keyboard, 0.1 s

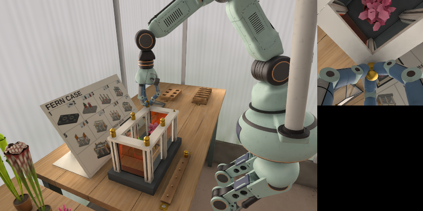R -52 311 712, 0 100 0, -100 0 5, 8, tips 0 -9 144, 12 7 144, -10 6 145. Base. Camera 504, -1 42 91, 100 2 0

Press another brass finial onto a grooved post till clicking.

> z31 thumb 0 -5 6 index 5 2 10 middle -4 2 10
